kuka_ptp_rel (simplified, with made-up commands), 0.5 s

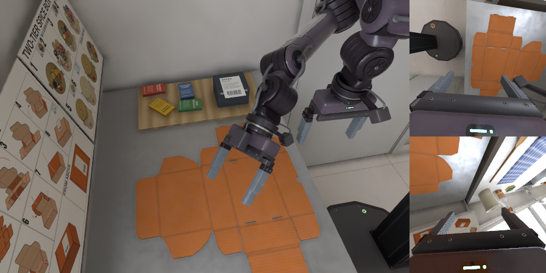R joints 50 21 -60 76 -30 -23 84, 671 54 1122, 60 56 -57, -44 83 36, 110. L joints 109 6 -115 101 -65 10 94, 430 -23 1137, 8 0 -100, 100 0 8, 110. Torso joints 944. Base. Camera 748 373 1653, -7 -65 -75, -99 16 -5

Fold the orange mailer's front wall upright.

R: PTP_REL {A1 18.30, A2 3.85, A3 -19.04, A4 -7.28, A5 -13.35, A6 28.83, A7 25.67}
L: PTP_REL {A1 -0.04, A2 0.04, A3 -0.04, A4 0.08, A5 0.05, A6 -0.10, A7 0.03}
